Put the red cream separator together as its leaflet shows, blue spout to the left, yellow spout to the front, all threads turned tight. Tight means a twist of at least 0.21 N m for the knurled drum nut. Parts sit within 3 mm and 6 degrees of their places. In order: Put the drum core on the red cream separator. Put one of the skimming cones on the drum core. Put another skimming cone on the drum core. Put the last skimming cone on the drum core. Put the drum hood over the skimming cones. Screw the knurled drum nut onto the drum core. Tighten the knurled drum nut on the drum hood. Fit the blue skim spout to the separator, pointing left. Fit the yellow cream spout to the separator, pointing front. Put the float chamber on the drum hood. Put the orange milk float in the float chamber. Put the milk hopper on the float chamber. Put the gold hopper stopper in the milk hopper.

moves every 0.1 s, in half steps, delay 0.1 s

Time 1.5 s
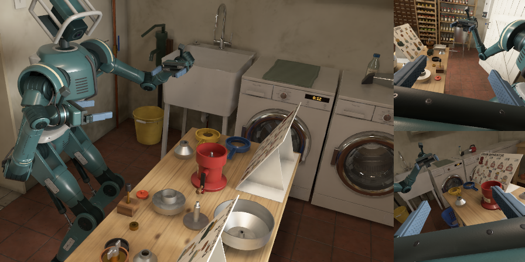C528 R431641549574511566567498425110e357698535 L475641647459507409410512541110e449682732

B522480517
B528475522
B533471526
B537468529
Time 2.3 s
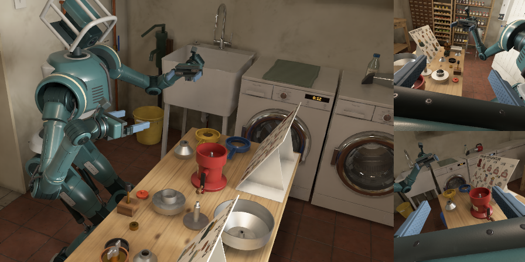C528 R466641531564511576577498436110e398698506 L496641635473507404405512528110e459682715

B535470528
B531474524
B525478520
B519483515
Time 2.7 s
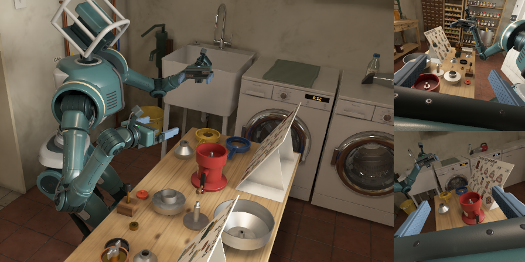C528 R487641525558511581582499442110e419698495 L509642630480507402403512520110e464682707

B512489510
B505495504
hold
hold
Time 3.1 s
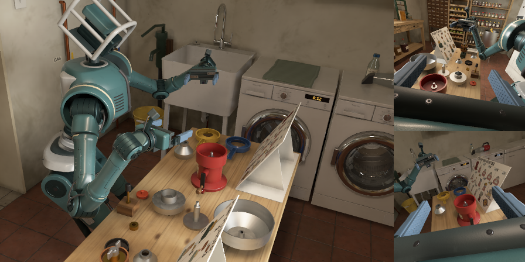C528 R493641523556511582583498444110e424698492 L512642629483507402402512518110e466682705

hold
hold
hold
L502500499
L506502498500498497500
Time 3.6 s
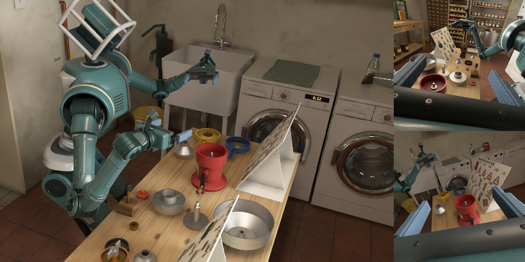C528 R493641523556511582583498444110e424698492 L512642629483507402402512518110e466682705

L512504496502494496500
L518506493504490492500
L524508491504486489500
L530508489504482486500
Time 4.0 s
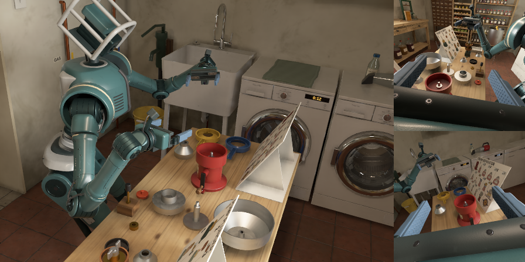C528 R493641523556511582583498444110e424698492 L516643628490510401402518512110e466682705

L537510489506480485500
L544510491508476481500
L549508491509474475500
L553506493510472471500
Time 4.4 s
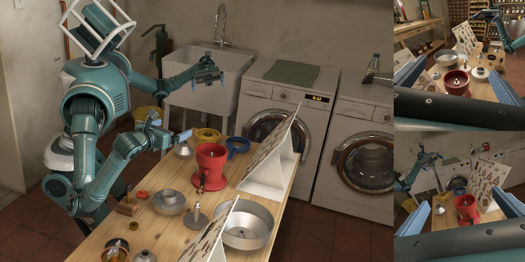C528 R493641523556511582583498444110e424698492 L525645626508516402405531497110e466681706

L559504497511470466500
L562500501511468463500
L563494506512466457500
L563484509513466452500
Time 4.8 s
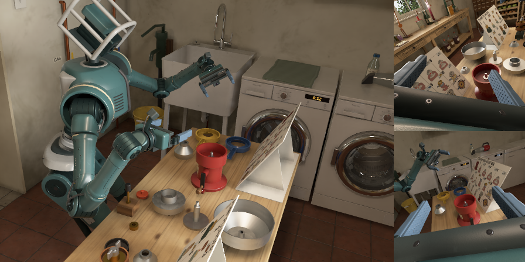C528 R493641523556511582583498444110e424698492 L538645626535518408420557480110e467680706

L561476513516466446500e501492507
L556464516517466441500e501490507
L549452520519466437500e501492504
L539442517519466431500e501492504
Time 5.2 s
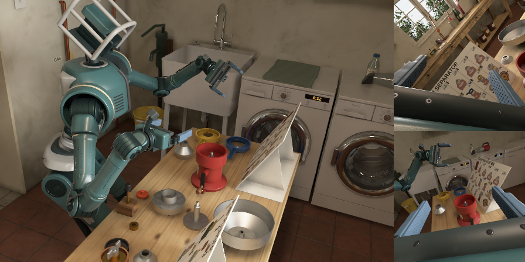C528 R493641523556511582583498444110e424698492 L550637629562507422458587474110e467679706

L527430514521468427500e502492503
L512422511523472423500e502494503
L492414506524474417500e501494502
L474412500527476415500e501494502
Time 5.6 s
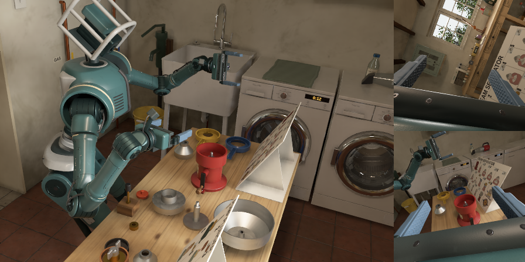C528 R493641523556511582583498444110e424698492 L553621631574479436517598487110e468677707

L454410488529478411500e503494500
L436418477530482410500e502494503
L416426465532486405500e502492503
L398440456534488404500
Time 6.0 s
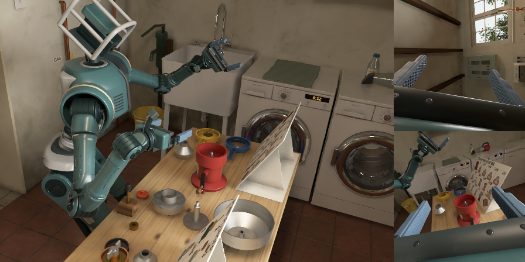C528 R493641523556511582583498444110e424698492 L540603627557448436574565513110e468675708

L385460446534490404500
L376482440537494405500e502494503
L372508436539498405500e502494503
L371534431542500405500e502490503
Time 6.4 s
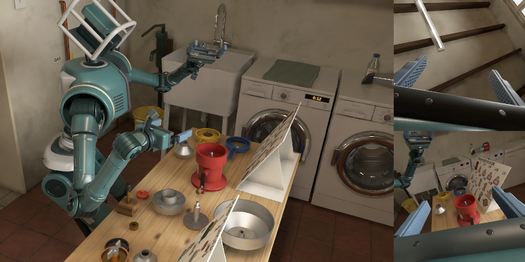C528 R493641523556511582583498444110e424698492 L514599614519440422596496527110e469674708

L377558435542502405500e501490504
L387578442542504408500e502490503
L399598450544506411500e502490503
L415614460547508414500e502490503
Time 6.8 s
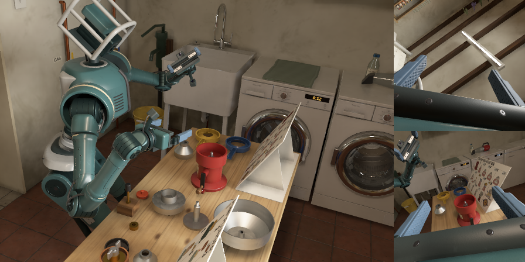C528 R493641523556511582583498444110e424698492 L489615601484467407570430512110e469672709

L434626471548510416500e502490503
L454632483549510420500e502490503
L471632495548510426500e502490503
L486628508549508430500e502490503
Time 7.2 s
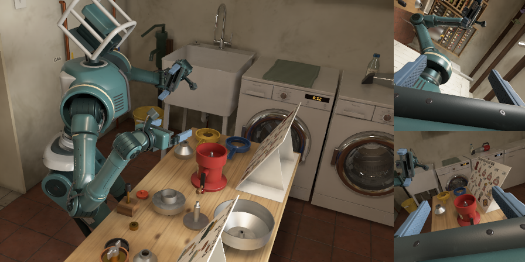C528 R493641523556511582583498444110e424698492 L478642597471516406518404478110e470670709

L502622519549508433500e502490503
L516614530549508436500e501492502
L527602537548506441500e501492502
L535588544547504447500e502492503
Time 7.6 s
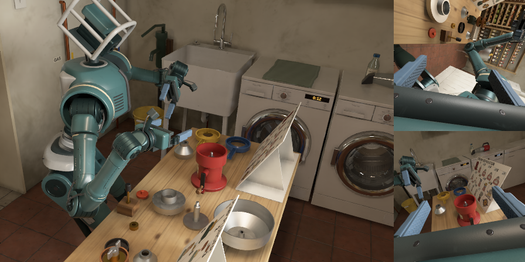C528 R493641523556511582583498444110e424698492 L481667603484558420473420447110e470669710

L540574547544504452500e502492503
L543560550542504456500e503496500
L541548552540502460500e503494500
L541538549537500463500e503492500
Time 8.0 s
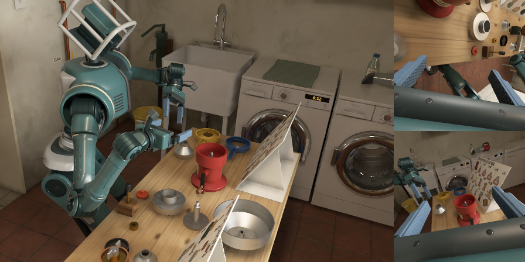C528 R493641523556511582583498444110e424698492 L489680614506582443450453427110e470668710

L540530547534498468500e501494502
L536522545530498474500e501496502
L531514542527498476500e501496502
L527508537524498479500e502498499
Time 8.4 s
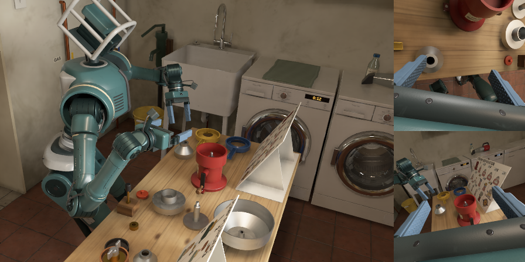C528 R493641523556511582583498444110e424698492 L497685623524589462444481419110e470666711

L523506533519498482500e498500501
L517504525516498488500
L513502520513498490500
L510500513509498493500
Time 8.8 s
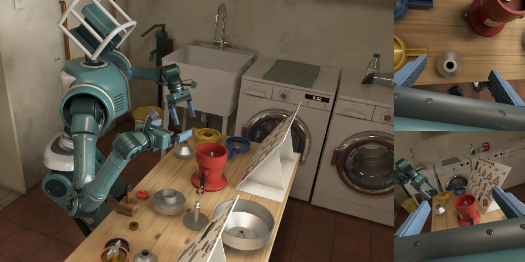C528 R493641523556511582583498444110e424698492 L501686629534590474444497417110e470666711

L506500508
L502500503502500499500
hold
hold
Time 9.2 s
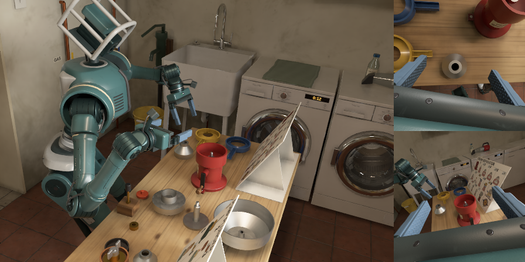C528 R493641523556511582583498444110e424698492 L502686630536590476444500417110e470665711

R504510499498504504460
R510520497496510508500
R516534498493516513500
R522546495492520519500
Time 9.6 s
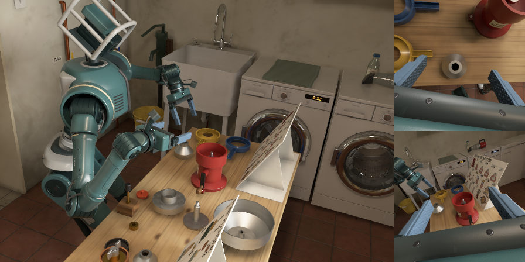C528 R495645522560516578579501439090e422699492 L502686630536590476444500417110e470665711

R525554496490524523500
R526556494490526523500
R525556493487528523500
R525558493487528523500
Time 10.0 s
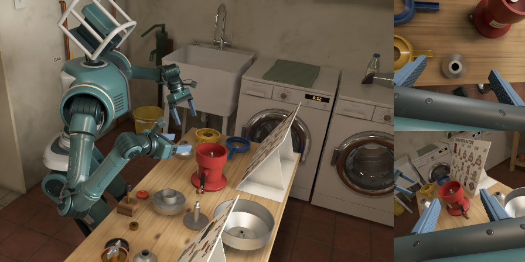C528 R500657521569533564566508425070e416698491 L502686630536590476444500417110e470665711

R525558493489526524500
R525558493489526524500
R525558493489526524500
R522556493490528523500
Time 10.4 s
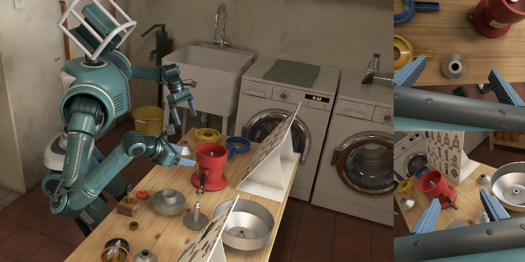C528 R506670520573550547548512413070e413695489 L502686630536590476444500417110e470665711

R522556493489528524500
R522558493489526524500
R522556493489526524500
R522556493489526524500
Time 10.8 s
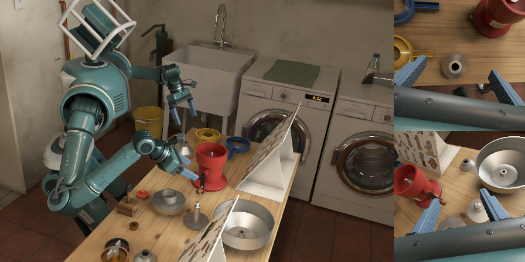C528 R511682518569566528528511405070e414690484 L502686630536590476444500417110e470665711

R522556493489528524500
R519556492490526523500
R518554493489526522500
R518552493489526522500
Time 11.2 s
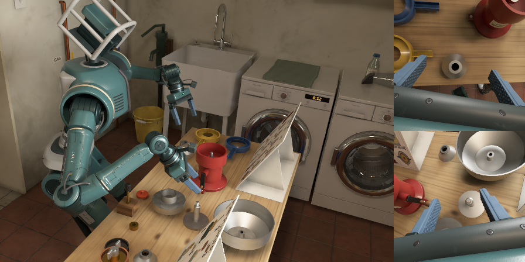C528 R515694517560579509507506400070e421683480 L502686630536590476444500417110e470665711

R516542495492522519500
R510534497494516515500
R507522499495510509500
R504514499497506505500
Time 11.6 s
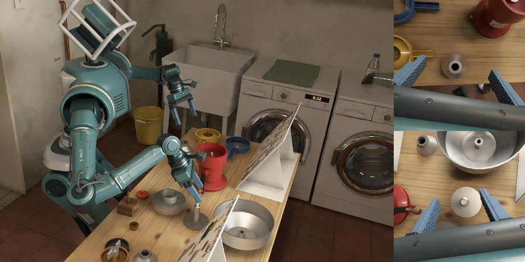C528 R517702516551586497494500400070e430683481 L502686630536590476444500417110e470665711

hold
R500502500
hold
hold
R497524500500500503466
